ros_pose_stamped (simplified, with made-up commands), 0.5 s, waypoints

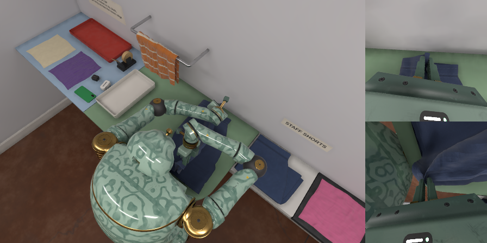R 308 -39 138, -35 -9 -93, 94 -5 -35, 7. L 698 20 100, 72 26 -65, -4 -91 -41, 9. Base. Camera 18 -254 1129, 40 32 -86, 62 -79 -1
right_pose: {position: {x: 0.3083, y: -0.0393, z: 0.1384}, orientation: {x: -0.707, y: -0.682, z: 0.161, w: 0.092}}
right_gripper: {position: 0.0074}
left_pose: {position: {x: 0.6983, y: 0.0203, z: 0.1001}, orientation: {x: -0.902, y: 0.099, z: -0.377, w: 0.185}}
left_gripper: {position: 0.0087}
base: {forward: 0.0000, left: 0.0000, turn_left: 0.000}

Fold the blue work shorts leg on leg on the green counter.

right_pose: {position: {x: 0.3050, y: -0.0737, z: 0.1072}, orientation: {x: -0.704, y: -0.683, z: 0.173, w: 0.084}}
right_gripper: {position: 0.0054}
left_pose: {position: {x: 0.6975, y: 0.0014, z: 0.0826}, orientation: {x: -0.897, y: 0.110, z: -0.373, w: 0.209}}
left_gripper: {position: 0.0000}
base: {forward: 0.0000, left: -0.0001, turn_left: 0.000}
